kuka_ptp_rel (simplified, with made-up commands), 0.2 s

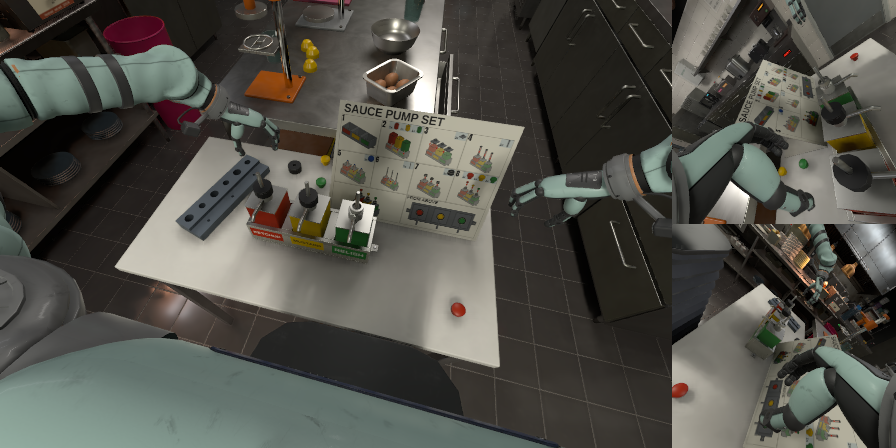R joints 35 70 -29 107 125 -82 -18, 416 -260 292, 0 0 -100, 26 97 0, 44, tips 12 11 105, 18 67 106, 3 67 106. L joints 67 78 -79 92 134 -49 -33, 490 303 267, 0 -1 -100, -53 85 0, 60, tips 13 -3 104, 20 -76 105, 5 -76 105. Torso joints 385. Base. Head 14 57. Camera 68 17 703, 52 13 -85, 24 -97 0

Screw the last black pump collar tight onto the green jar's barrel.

R: PTP_REL {A1 -0.09, A2 0.09, A3 0.07, A4 0.14, A5 0.00, A6 0.06, A7 0.01}
R: GRIP(44.2)
L: PTP_REL {A1 1.78, A2 -6.40, A3 2.28, A4 -12.94, A5 4.84, A6 -7.85, A7 -2.53}
L: GRIP(60.1)
